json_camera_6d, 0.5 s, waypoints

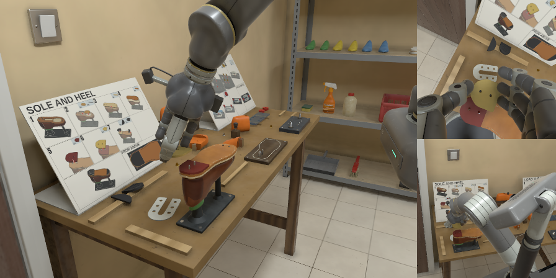R -85 11 736, -36 75 55, 14 -54 83, 40, tips 0 -35 176, 30 28 178, 0 29 177, -30 32 178. Base. Camera 471, -2 -93 -36
{"arm": {"position": [-0.085, 0.011, 0.736], "rotation": [-0.921, -0.378, -0.092, 0.139, -0.542, 0.829], "gripper": 0.040, "thumb": [0.000, -0.035, 0.176], "index": [0.030, 0.028, 0.178], "middle": [0.000, 0.029, 0.177], "ring": [-0.030, 0.032, 0.178]}, "base": [0.000, 0.000, 0.000]}

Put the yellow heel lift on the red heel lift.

{"arm": {"position": [-0.050, 0.027, 0.720], "rotation": [-0.925, -0.367, -0.104, 0.129, -0.557, 0.820], "gripper": 0.026, "thumb": [0.000, -0.032, 0.175], "index": [0.030, 0.030, 0.178], "middle": [0.000, 0.029, 0.178], "ring": [-0.030, 0.027, 0.177]}, "base": [0.000, 0.000, 0.000]}
